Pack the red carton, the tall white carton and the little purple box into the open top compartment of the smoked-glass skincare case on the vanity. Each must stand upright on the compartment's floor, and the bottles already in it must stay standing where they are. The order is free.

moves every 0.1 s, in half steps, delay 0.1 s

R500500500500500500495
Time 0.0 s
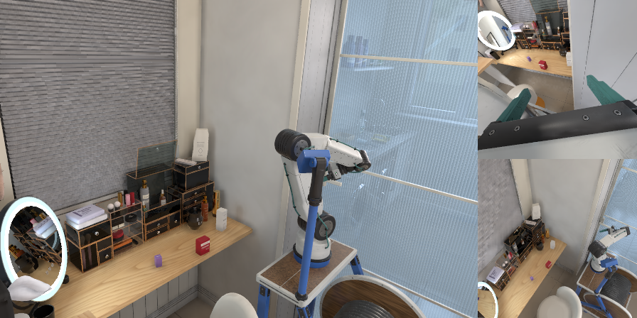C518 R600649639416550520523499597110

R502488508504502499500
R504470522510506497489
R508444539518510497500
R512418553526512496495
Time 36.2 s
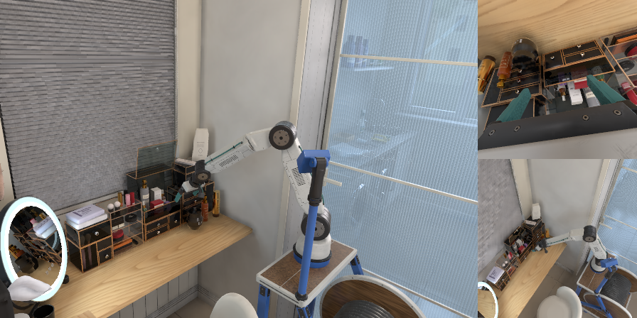C518 R442694663459582540431500428110

hold
hold
hold
hold
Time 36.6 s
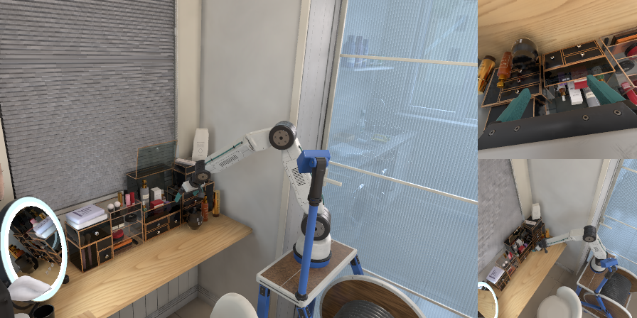C518 R442694663459582540431500428110

done
